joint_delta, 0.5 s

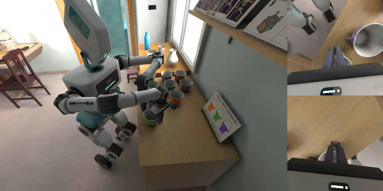R joints 111 0 -118 74 -61 71 85, 483 30 88, 0 0 -100, -35 -94 0, 10. L joints 95 32 -92 123 -86 88 -109, 335 86 87, 0 0 -100, 35 94 0, 10. Torso joints 267. Base. Camera 640 -482 799, -35 66 -67, 90 44 -4

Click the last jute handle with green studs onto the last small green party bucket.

R503500502509502499508490 L501496501488500501493490 B500500500
